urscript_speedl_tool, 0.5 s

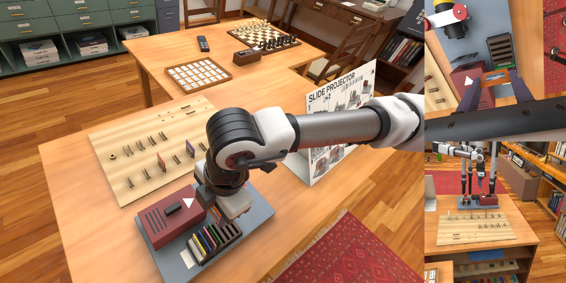R 45 426 188, 0 100 1, 57 1 -82, 49. Base. Camera 578, 7 75 66, 100 -9 0

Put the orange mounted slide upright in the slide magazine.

speedl(in_tool([0.008, 0.036, 0.089, 0.00, 0.00, 0.00]), a=5)
rq_move(153)
set_base([0.000, 0.000, 0.000])
